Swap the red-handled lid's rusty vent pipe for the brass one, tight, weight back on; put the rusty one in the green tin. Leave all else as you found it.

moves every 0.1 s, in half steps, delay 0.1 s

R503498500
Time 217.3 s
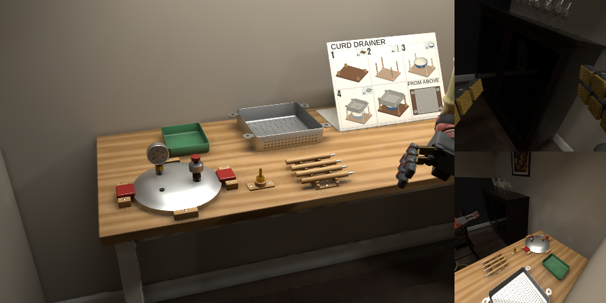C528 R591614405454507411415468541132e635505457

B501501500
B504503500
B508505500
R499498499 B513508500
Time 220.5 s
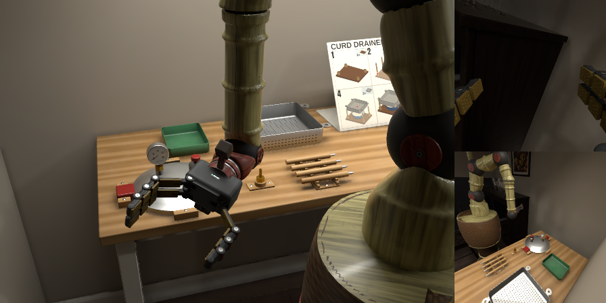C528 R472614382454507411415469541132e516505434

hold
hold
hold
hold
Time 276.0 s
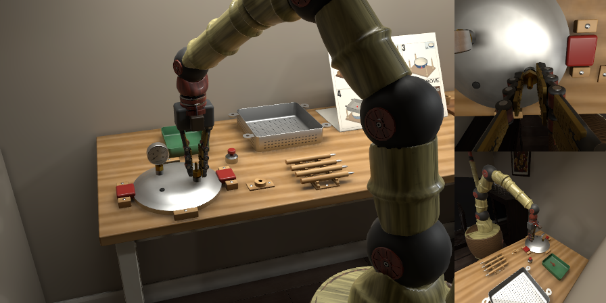C528 R477650499499600500599501512019e537529428

R501500499500604500500
R501500499500612500500
R501500499499614501500
R501500499499612501500
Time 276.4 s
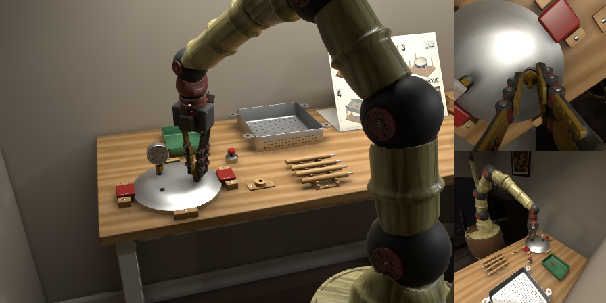C528 R477650499500600501580500440019e536529428

R501500499500612500500
R501500499500612500500
R500500500501612501500
R501500499501614501500
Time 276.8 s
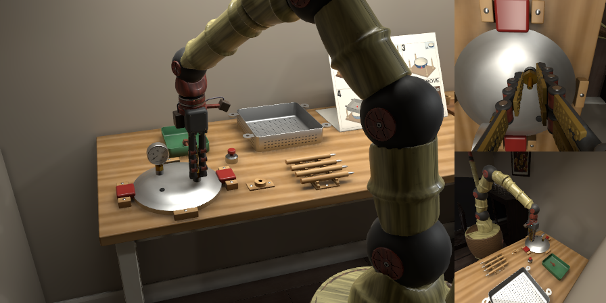C528 R477650499501600501512500401019e536529428

R500500500499614501500
R501500499499612501500
R501500499501612501500
R501500499501612501500
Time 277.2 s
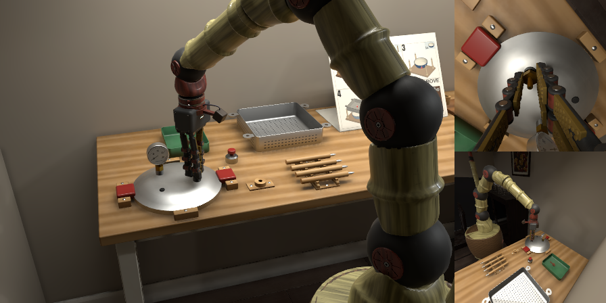C528 R477650499501600500435501424019e536529429

R501500499501612501500
R501500499500614500500
R501500499499614501500
R501500499501612501500
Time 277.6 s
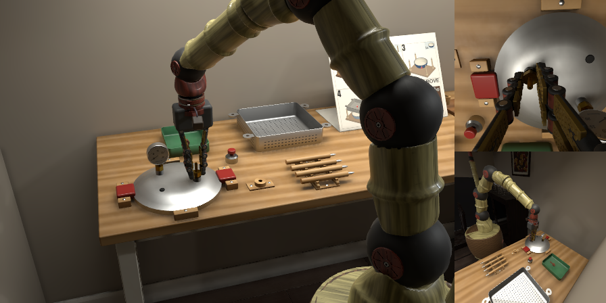C528 R477651499501600499400501495019e536529429

R501500499501612501500
R501500499501612501500
R501500499499612501500
R501500499499614501500
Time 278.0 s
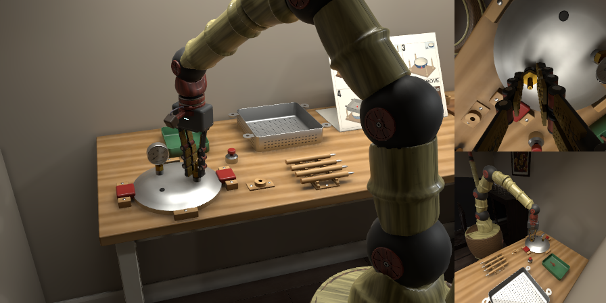C528 R477651499501600499428501569019e536529429

R501500499501614501500
R501500499500612500500
R501500499500612500500
R501500499500612500500
